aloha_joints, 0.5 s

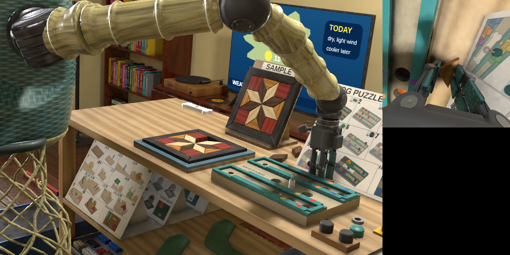R joints 113 45 35 83 -66 -56 -82, 825 -450 931, 1 0 -100, 97 26 0, 32. Torso joints 746. Base. Camera -195 -1618 1486, 43 86 -28, 90 -43 7
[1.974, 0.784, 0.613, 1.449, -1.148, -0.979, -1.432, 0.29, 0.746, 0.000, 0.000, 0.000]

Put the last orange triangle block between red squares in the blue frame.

[2.043, 0.796, 0.622, 1.510, -1.159, -1.028, -1.389, 0.01, 0.745, 0.000, 0.000, 0.000]
